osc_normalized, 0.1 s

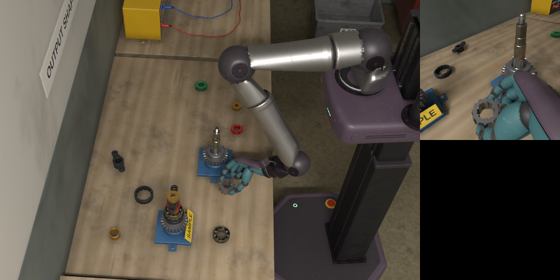R 423 117 74, 61 31 -73, 45 -89 0, 25, tips 14 19 124, 16 74 126, 6 44 68, -10 40 60, -21 39 55. Base. Camera 576 1091 1536, -6 -62 -78, -100 7 2

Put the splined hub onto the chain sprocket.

[0.016, -0.064, 0.124, 0.002, -0.006, -0.032, 0.78, 0.000, 0.000, 0.000, 0.000, 0.000, 0.000, 0.000, 0.000, -0.009, 0.000, 0.003, -0.008, 0.000, 0.000, 0.000, 0.000, 0.000, 0.000]
